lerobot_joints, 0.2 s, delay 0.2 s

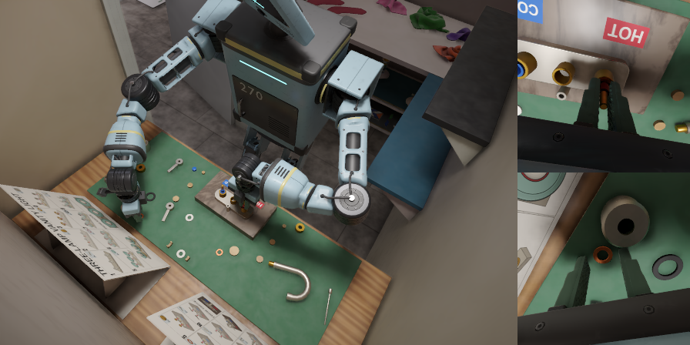R joints 81 21 -86 59 75 -76 81, 572 -180 37, 0 0 -100, -67 -74 0, 36. L joints 86 34 -97 119 70 -83 87, 344 114 97, 1 0 -100, 1 100 0, 11. Torso joints 498. Base. Camera 805 413 1058, -51 -28 -81, -57 82 7
{"right_j1.pos": 80.8, "right_j2.pos": 21.0, "right_j3.pos": -85.8, "right_j4.pos": 58.5, "right_j5.pos": 74.6, "right_j6.pos": -76.3, "right_j7.pos": 80.9, "right_grip.pos": 33, "left_j1.pos": 86.1, "left_j2.pos": 34.4, "left_j3.pos": -97.3, "left_j4.pos": 119.4, "left_j5.pos": 69.5, "left_j6.pos": -82.7, "left_j7.pos": 86.9, "left_grip.pos": 10, "t1.pos": 497.8, "forward.pos": 0.0, "left.pos": 0.0, "turn_left.pos": 0.0}

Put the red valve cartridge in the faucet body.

{"right_j1.pos": 80.9, "right_j2.pos": 21.0, "right_j3.pos": -85.8, "right_j4.pos": 58.5, "right_j5.pos": 74.7, "right_j6.pos": -76.3, "right_j7.pos": 80.8, "right_grip.pos": 33, "left_j1.pos": 85.8, "left_j2.pos": 34.4, "left_j3.pos": -97.4, "left_j4.pos": 119.4, "left_j5.pos": 69.0, "left_j6.pos": -82.5, "left_j7.pos": 87.0, "left_grip.pos": 19, "t1.pos": 498.3, "forward.pos": 0.0, "left.pos": 0.1, "turn_left.pos": 0.0}
